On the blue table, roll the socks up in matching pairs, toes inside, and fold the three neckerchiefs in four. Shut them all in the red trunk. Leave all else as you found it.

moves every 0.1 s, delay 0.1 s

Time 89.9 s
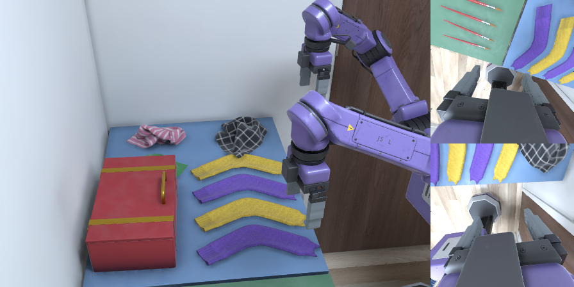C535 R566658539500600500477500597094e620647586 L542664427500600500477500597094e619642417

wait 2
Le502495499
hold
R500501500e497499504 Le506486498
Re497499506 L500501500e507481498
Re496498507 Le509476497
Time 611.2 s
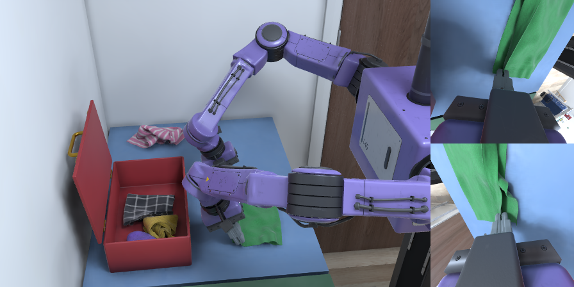C535 R513720517545589504411545491002e540632568 L513720461541591503591459509002e541633403

hold
hold
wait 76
R497501500500500507500 L497501500500500506500e502496494
R493503500499500514510 L494502500499500513510
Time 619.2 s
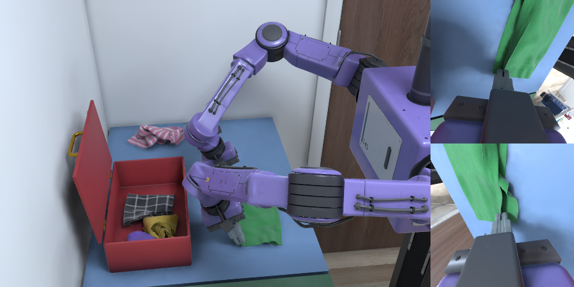C535 R513720517545589504411545491002e540632568 L513720461540591504591459509002e541633403

R491503500498500520500 L492503499498500519508
R490503499498500523511 L492502499498500521508
R488501499498500522500 L491501499498500520500
R485501498498500520505e510497514 L490501499499500518504e505484496
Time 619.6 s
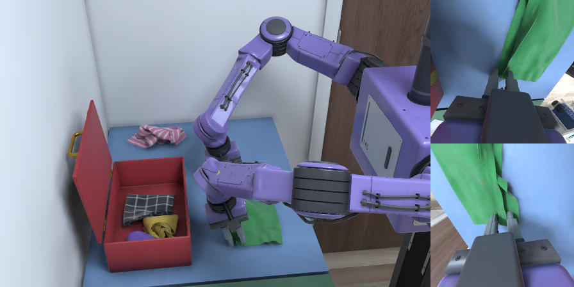C535 R510721517523597503403523491023e544629573 L510721460520598502598480509020e543626400

R483500497498500518500 L489500499499500516500e504487499
R482498497498500517504 L489499499499500515503e504488499
R482498498498500517500 L490498499498500515500
R483495498498500516504 L491497499498500514504
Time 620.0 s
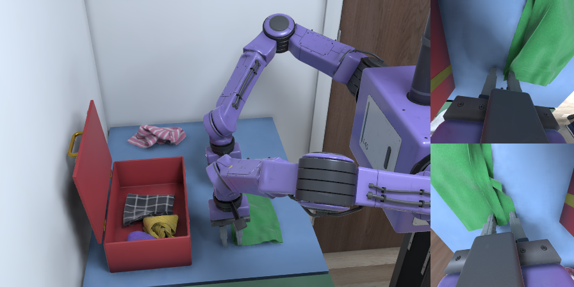C535 R505721516506600501401506491032e546629576 L507721460504600500599496510026e544623400

R487489499498500513500 L493489499499500511500
R492482499499500508500 L495481500500500507500
R496483500 L497482499500500504500
R498488500500500502500
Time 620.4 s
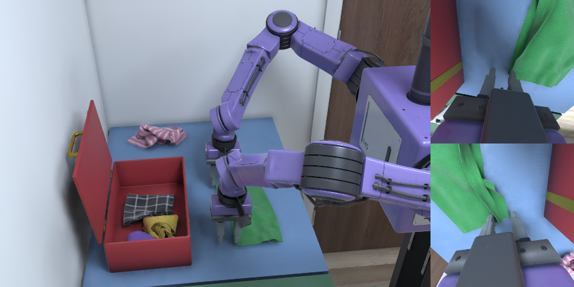C535 R501718516493600499401493491036e548627578 L505718460493600499599507510030e546618400

hold
R500499500 L500499500
hold
hold
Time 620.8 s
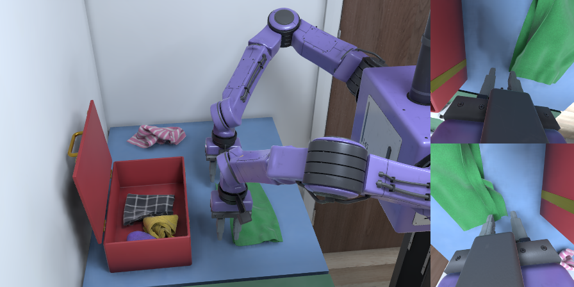C535 R501716516492600499401491491036e549626579 L505716460492600499599508510030e547616400

R499490499500500501500 L500489500500500501500
R499482500500501502500 L500480499
R501481501500507500500 L502473494502500501500
R505486503500514498500e505493503 L506472488504500499500e512490474
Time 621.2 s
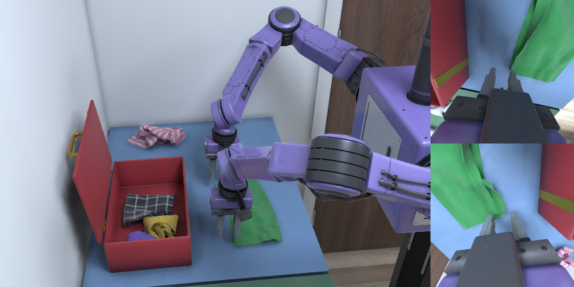C535 R501712516490600499401490492036e550624580 L505711459491600499599509510030e548613399

R508492504499520496500 L509472483506500497500
R509495504499523496503 L510473480506500496500
R509496505499524495500 L511474479507500496500
R509496505500524495500 L511473479506501496500
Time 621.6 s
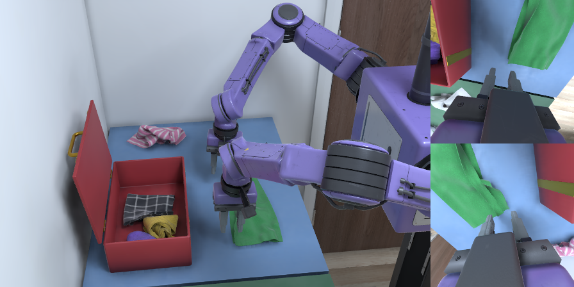C535 R503710517494600500401494512039e551622580 L507704454493600505599506510030e552611390

R509495505499524495500 L511473480507501495500
R510496504500523496500e504495501 L511473479507501496500
R510497503499523497500 L511476475506500497500
R511499502500523498504 L510479471506500498500
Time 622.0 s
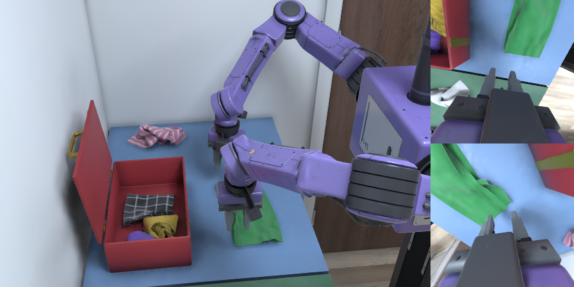C535 R506708518499600500408499540039e553620580 L511694447498599514600501510030e560610377

R512499502500524499500 L510481467506500499500
R512500501500524499500 L509482466506500500500e529509461
R512500501500524500500 L509483465506500500500
R512500501500523500500 L510483466506500500500
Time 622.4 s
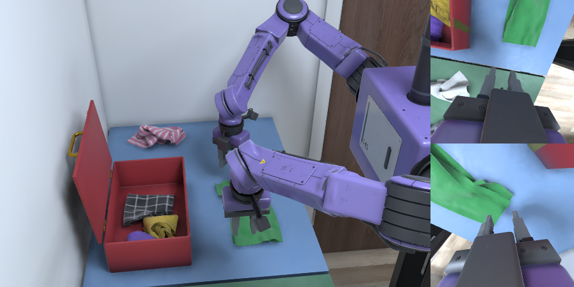C535 R510708519500600500422500563043e554617580 L514688436498598520600500510030e569612365

R512500501500523500500e506494502 L510483466506500500500
R512500501500523500503e506494502 L510483466506500500500
R511500501500524500500e505494501 L509486468506500500500
R511501501500524500500e504493500 L508490470505500500500
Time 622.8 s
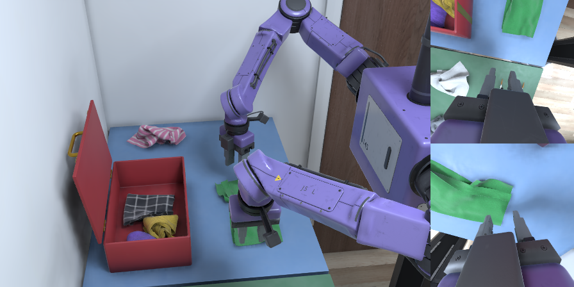C535 R514708519500600500441500581046e556615581 L517683425498596527600500510030e580616354

R510502501500524500500e504493499 L507493472504500501500
R510503502500523500500 L506494473504500501500
R509503501500523500500 L507494473504500500500
R510503501500523500503 L507494473505500500500
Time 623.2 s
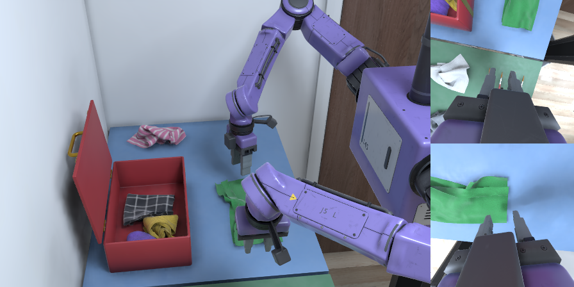C535 R517709520500600500461500592046e557613581 L519681417497595531600500510030e586620349

R510502501500524500500 L507494473505500500500
R509502501500523500500e503493498 L506495475504500500500
R507501501500516500500 L504496482
R504501501500509499500 L502498490501500500500
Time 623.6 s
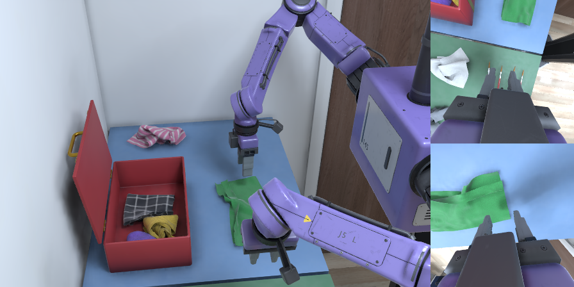C535 R520710520500600500488500599049e559610580 L521679408497593537600500510030e595627344

hold
L500500499
R500500500500500500500
hold
R500500499500496500496
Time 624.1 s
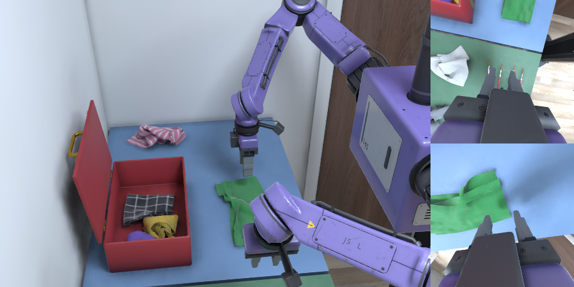C535 R520710520501600500491500600049e559610580 L521679407497593537600500510030e595628344

R498501499500489500500
R497501499500483500495
R496501499500478500500
R496501499500477500496e498510506
